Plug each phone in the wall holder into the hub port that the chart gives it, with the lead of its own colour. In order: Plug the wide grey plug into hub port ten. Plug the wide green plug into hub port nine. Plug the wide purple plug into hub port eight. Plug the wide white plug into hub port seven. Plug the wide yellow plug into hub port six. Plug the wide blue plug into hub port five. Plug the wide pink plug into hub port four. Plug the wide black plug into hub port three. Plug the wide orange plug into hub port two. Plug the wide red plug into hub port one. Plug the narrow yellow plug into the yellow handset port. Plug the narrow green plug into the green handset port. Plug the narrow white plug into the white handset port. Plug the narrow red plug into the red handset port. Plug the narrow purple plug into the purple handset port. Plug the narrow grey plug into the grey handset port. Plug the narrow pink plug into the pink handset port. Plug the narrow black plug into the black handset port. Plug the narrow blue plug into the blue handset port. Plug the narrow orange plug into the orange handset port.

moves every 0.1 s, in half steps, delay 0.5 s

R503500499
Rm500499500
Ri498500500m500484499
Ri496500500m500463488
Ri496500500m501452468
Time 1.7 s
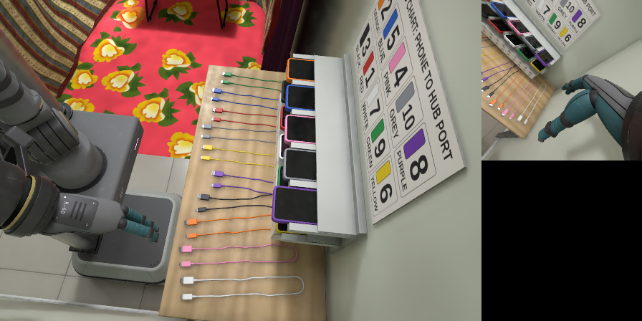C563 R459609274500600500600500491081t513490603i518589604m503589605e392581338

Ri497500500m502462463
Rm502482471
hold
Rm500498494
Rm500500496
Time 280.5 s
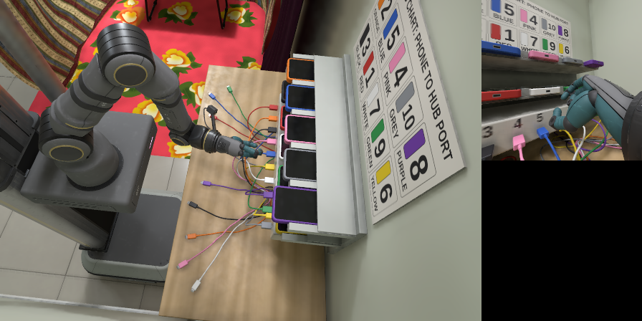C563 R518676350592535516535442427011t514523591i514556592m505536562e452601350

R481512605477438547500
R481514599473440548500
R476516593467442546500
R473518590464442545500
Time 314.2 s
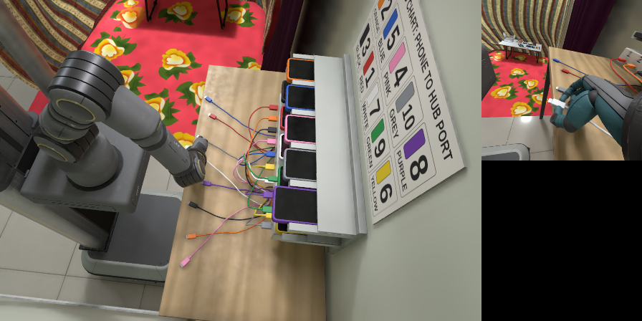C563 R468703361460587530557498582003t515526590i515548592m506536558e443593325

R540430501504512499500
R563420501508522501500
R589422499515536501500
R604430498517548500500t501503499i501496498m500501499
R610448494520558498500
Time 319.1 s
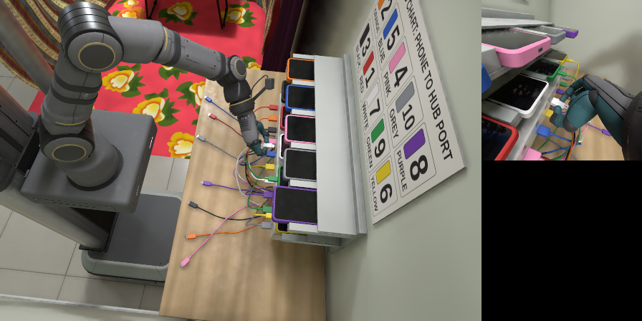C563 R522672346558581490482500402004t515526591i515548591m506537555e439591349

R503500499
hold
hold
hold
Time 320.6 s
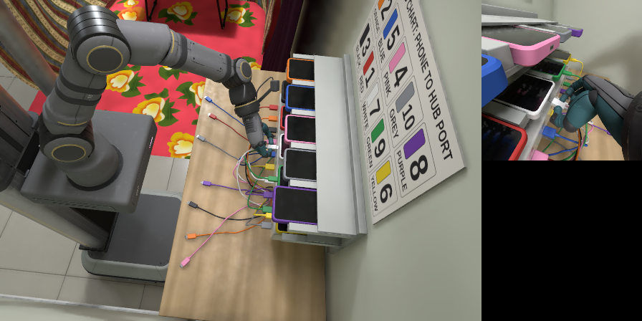C563 R525673345558581489482500402004t515526590i515548591m506537555e442593350

Rt501506498i501493497
R503500499t501507497i501492496
Rt502507497
hold
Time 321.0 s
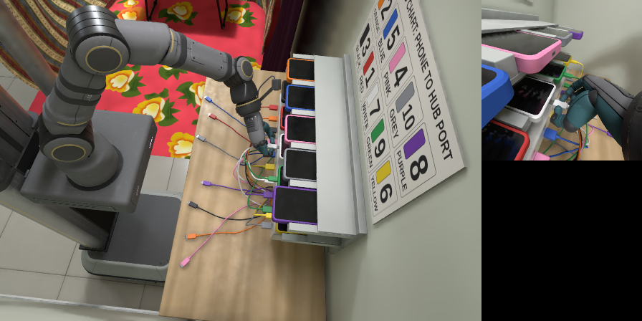C563 R526671345558580490482500402004t515526590i515548591m506537554e442592349

hold
hold
Rt502512495i502488493
R504500499t503517492i504484490
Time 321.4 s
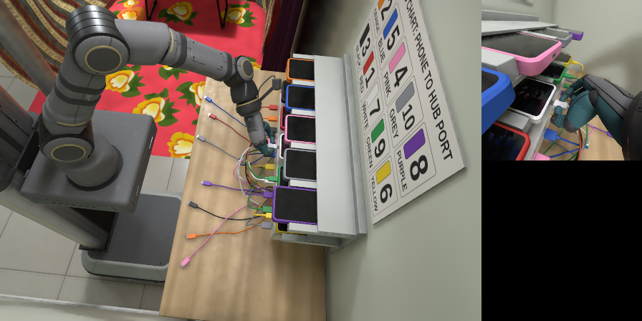C563 R526671345558580490482500402004t514527590i515548591m506537553e442592349

R508500501t503517491i504484489
R512500502t503518491i503483489
R511500499
R514500496
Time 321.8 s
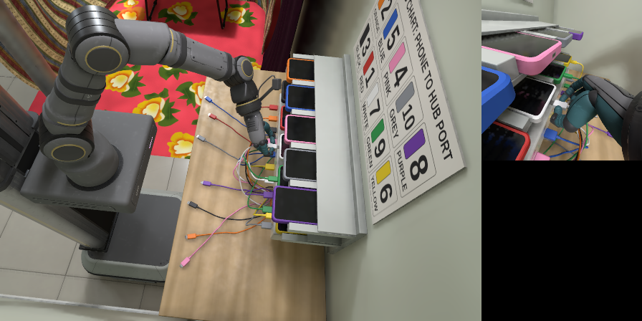C563 R526671345558580490482500402004t515526590i515548591m506537553e442592349

R514500496
R516502497
hold
R513500498
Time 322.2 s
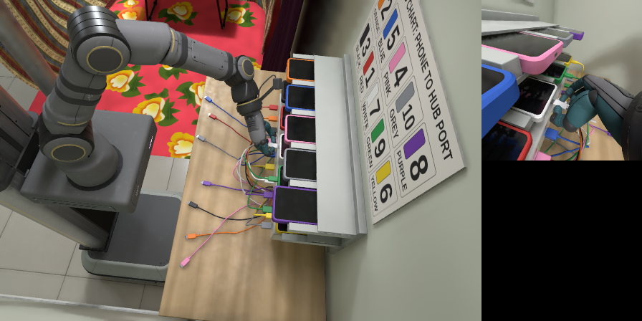C563 R527671345558580489482500402003t516527591i515548592m506537553e442593350

hold
R511500498
hold
hold
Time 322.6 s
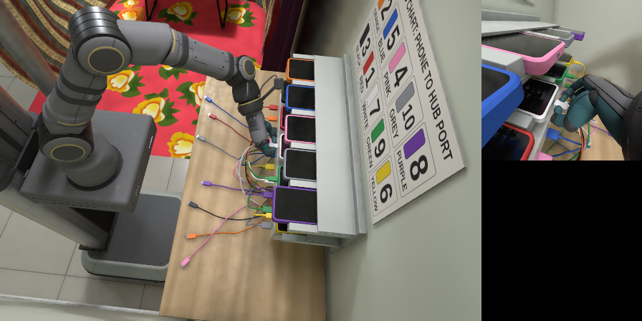C563 R527671345558580489482500402003t515527591i515548592m506537553e443593350

R510500495t504519489i504482486
hold
R513500492
R513500492i504481486
R513500492
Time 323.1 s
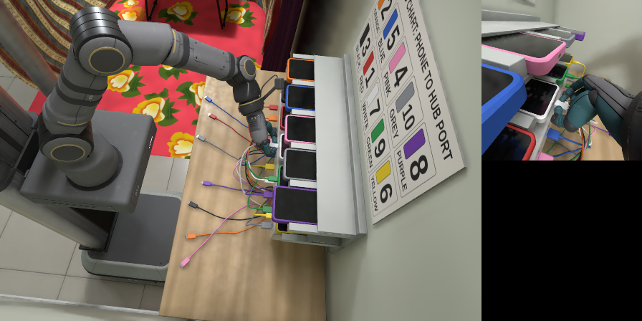C563 R528671345558580489482500402003t514527591i515548592m506537553e443593350

R513500494
hold
hold
hold
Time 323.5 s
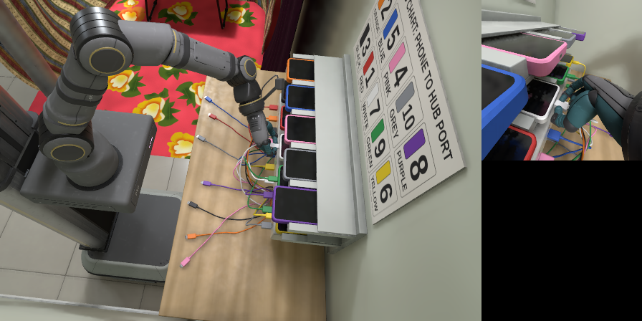C563 R528671345558581489482500402003t514527591i516548592m506537553e443593350

hold
R512500496
hold
hold
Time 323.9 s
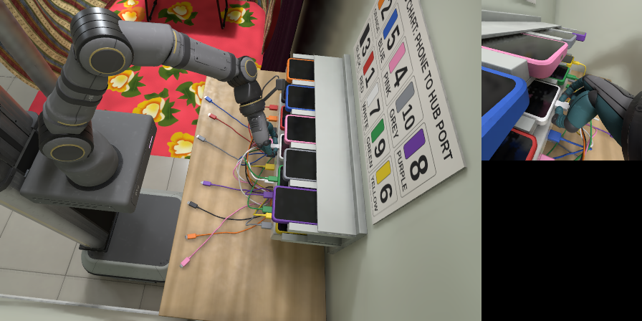C563 R528671345558580490482500402003t513527590i516548592m506537553e443594349

R513502498
Rt507520489
R514502496
hold
R514500496t504520488i504481486
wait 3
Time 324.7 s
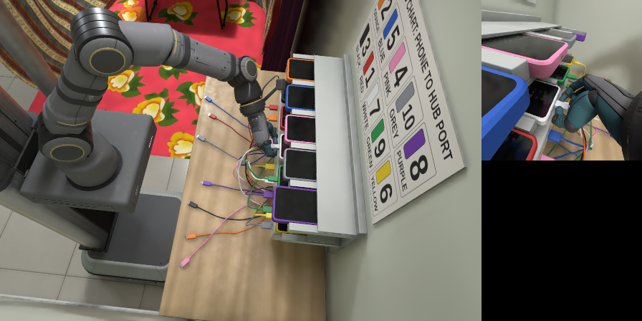C563 R528671345558580489482500402003t513527590i516548592m506537553e443594350

hold
R505500498t503510495i502489494
R500498500t501500500i500499500
Rt500499500i500501500
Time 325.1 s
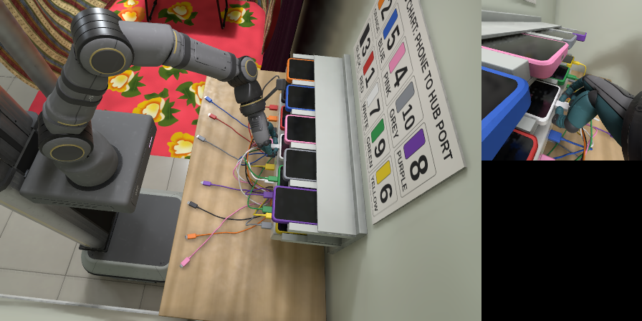C563 R529671345558580489482500402003t512527590i515548592m506537553e443594350

R500496500t500498500i500502500
R500492500t500497500i500502500
R496488499t500497500i500503499
R492482499t501496500i499507499m500499503
R483478500t502498500i499506499m500500505
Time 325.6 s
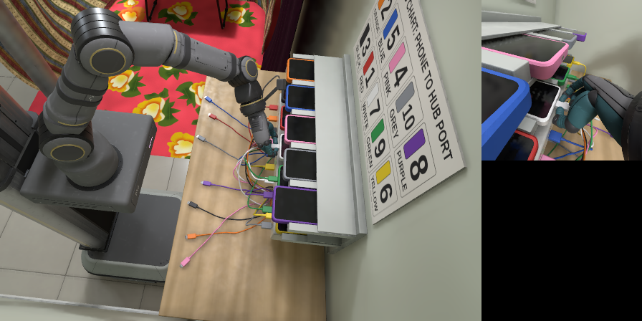C563 R529671345559580489482500402003t511527590i515548592m506537553e443594349

R468470508498496499500i499504500m499500506
R456468519496488499500t502501500m499500505
R464476530492468497500m500500505
R484492541487448495500
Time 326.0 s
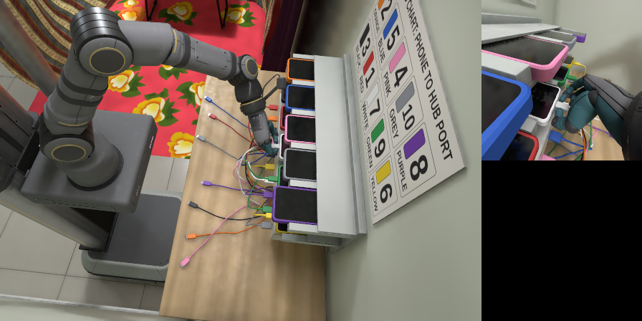C563 R529670345559580490482500402007t511524590i515551592m506537553e443593349

R501508545483434494500m500500502
R510518546482428492500
R507524542485426488500
R499526540487424489500
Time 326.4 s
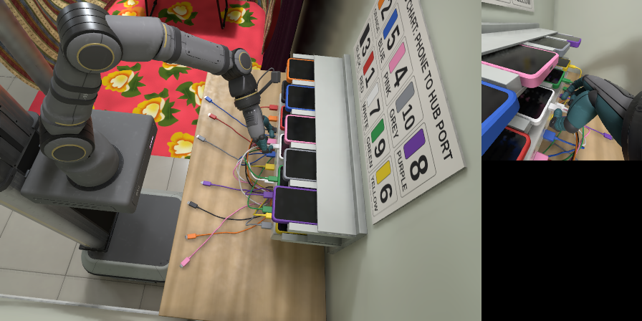C563 R524666346559580490484499401012t513522590i514556592m505537559e438590348

R491528537489426490500
R488526536491428490500
R485526531494432492500
R482524528496436492500
